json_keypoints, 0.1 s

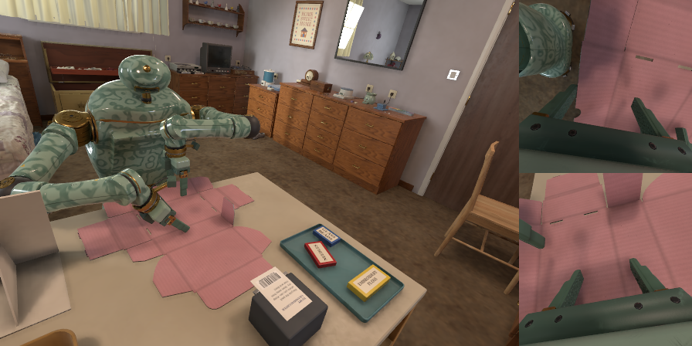R 599 -74 18, 0 66 -75, 100 1 0, 79. L 451 -6 44, 2 1 -100, 100 -2 2, 93. Base. Camera 1230 -381 550, -64 63 -45, 65 75 13
{"right": {"points": [599.1, -153.7, 108.4, 549.0, -74.8, 18.2, 648.5, -74.1, 18.4]}, "left": {"points": [447.8, -7.0, 164.5, 507.0, -7.0, 45.8, 394.1, -4.9, 43.2]}, "base": [0.0, 0.0, 0.000]}

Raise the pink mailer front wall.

{"right": {"points": [598.0, -150.1, 99.4, 547.2, -71.6, 9.1, 647.2, -71.2, 8.4]}, "left": {"points": [461.3, -0.5, 179.4, 524.0, -7.3, 63.4, 413.9, -6.5, 56.3]}}
